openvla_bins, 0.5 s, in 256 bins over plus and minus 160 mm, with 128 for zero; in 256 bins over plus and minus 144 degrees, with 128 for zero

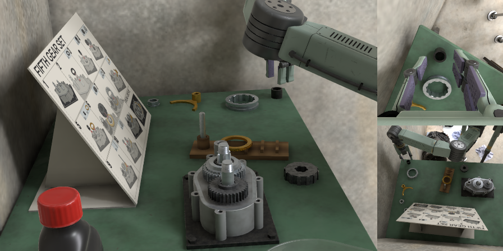R 226 -133 1469, 5 92 39, 53 31 -79, 49. Base. Camera 527, -5 -92 -39

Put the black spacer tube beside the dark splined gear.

129 131 129 128 128 128 104 128 128 128
